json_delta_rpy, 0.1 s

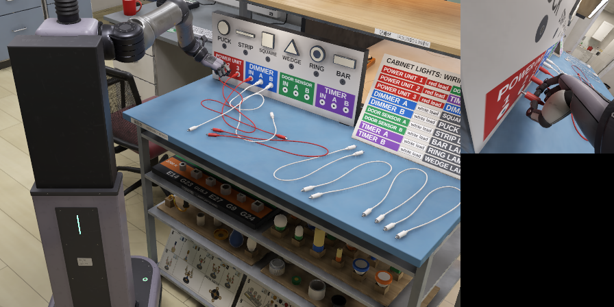R 536 -457 898, 25 -38 -89, -64 -75 14, 2, tips 14 28 90, 17 47 91, 5 38 52, -9 37 46. Base. Camera -1522 -434 1796, 85 -2 -52, -2 -100 1

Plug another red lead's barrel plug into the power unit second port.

{"arm": {"position": {"x": 1.2, "y": -0.5, "z": 0.5}, "rotation": {"roll": -0.5, "pitch": -0.5, "yaw": 0.0}, "grip": 0.00}}
